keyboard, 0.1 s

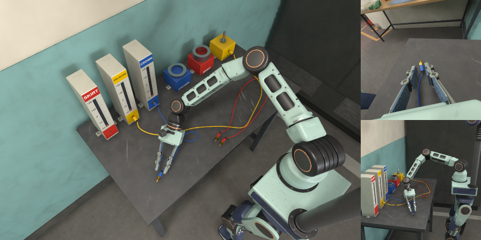R -86 1009 380, -29 64 -71, -93 0 37, 26. Base. Camera 1054, 0 85 53, 100 1 0

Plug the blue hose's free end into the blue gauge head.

> a2 f6 s4
